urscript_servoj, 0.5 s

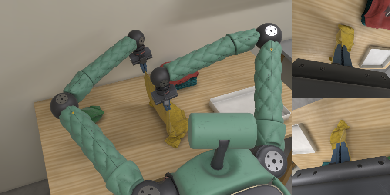R joints 125 29 -106 126 115 -87 90, 534 -30 292, 2 -21 -98, 0 98 -21, 3. L joints 100 24 -86 85 104 -89 -118, 845 -30 292, -2 -20 -98, 0 -98 20, 3. Torso joints 589. Base. Camera -457 446 1389, 68 -25 -68, -36 -93 -1
servoj([2.1866, 0.5052, -1.8448, 2.1989, 2.0068, -1.5189, 1.5636]) # right
rq_move(249) # right
servoj([1.7380, 0.4204, -1.5016, 1.4833, 1.8181, -1.5469, -2.0583]) # left
rq_move(249) # left
set_torso([0.589])
set_base([0.000, 0.000, 0.0000])

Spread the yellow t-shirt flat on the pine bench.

servoj([2.1019, 0.3138, -1.8894, 2.1282, 1.9557, -1.4703, 1.6630]) # right
rq_move(254) # right
servoj([1.6509, 0.5651, -1.5097, 1.5833, 1.7785, -1.4529, -2.1228]) # left
rq_move(254) # left
set_base([0.000, 0.000, 0.0004])
